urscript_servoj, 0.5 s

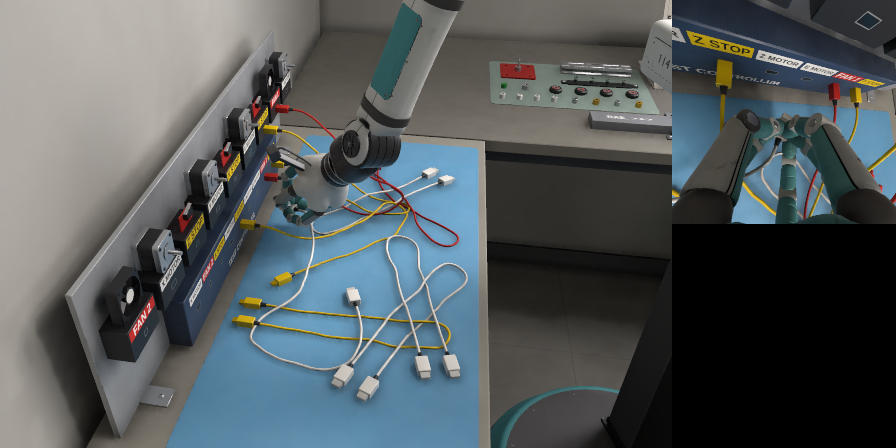R joints 11 67 94 55 -30 84, 679 -228 53, 46 -51 -73, -85 -49 -20, 9, tips 0 -10 143, 6 -1 141, 7 9 143, -3 16 144, -12 -11 145. Torso joints 896. Camera 723 708 688, -10 -80 -59, -99 14 -1
servoj([0.1977, 1.1634, 1.6392, 0.9675, -0.5200, 1.4576])
rq_move(240)
set_thumb([0.000, -0.010, 0.143])
set_index([0.006, -0.001, 0.141])
set_middle([0.007, 0.009, 0.143])
set_ring([-0.003, 0.016, 0.144])
set_little([-0.012, -0.011, 0.145])
set_torso([0.896])

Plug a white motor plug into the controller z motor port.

servoj([0.3005, 1.1725, 1.7455, 0.1531, -0.7383, 1.8227])
rq_move(254)
set_thumb([0.000, 0.002, 0.135])
set_index([-0.010, 0.004, 0.129])
set_middle([-0.006, -0.009, 0.128])
set_ring([0.006, -0.007, 0.128])
set_little([0.011, 0.005, 0.127])
